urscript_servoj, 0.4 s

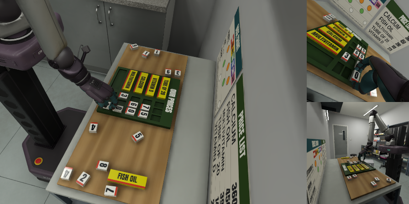R joints 28 40 5 136 -21 -32 -3, 401 -86 47, 0 0 -100, 100 -3 0, 31, tips 15 24 124, 24 70 125, 7 71 125, -10 42 56, -22 42 51. Torso joints 780. Base. Camera 642 -515 682, -8 61 -79, 97 22 7
servoj([0.4897, 0.6960, 0.0850, 2.3812, -0.3586, -0.5607, -0.0471])
rq_move(173)
set_thumb([0.015, 0.024, 0.124])
set_index([0.024, 0.070, 0.125])
set_middle([0.007, 0.071, 0.125])
set_ring([-0.010, 0.042, 0.056])
set_little([-0.022, 0.042, 0.051])
set_torso([0.780])
set_base([0.000, 0.000, 0.0000])

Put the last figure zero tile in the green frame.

servoj([0.4857, 0.7136, 0.0801, 2.3761, -0.3541, -0.5741, -0.0530])
rq_move(213)
set_thumb([0.017, 0.043, 0.119])
set_index([0.023, 0.060, 0.123])
set_middle([0.006, 0.061, 0.122])
set_ring([-0.011, 0.043, 0.056])
set_little([-0.021, 0.042, 0.051])
